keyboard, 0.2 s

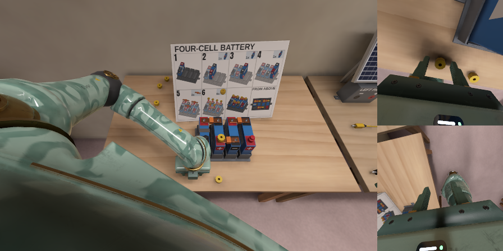R 476 418 58, 0 100 1, 5 0 -100, 52. L 13 624 178, 0 100 1, 100 0 0, 52. Base. Camera 646, 0 85 53, 100 0 0

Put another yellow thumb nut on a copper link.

L> f3
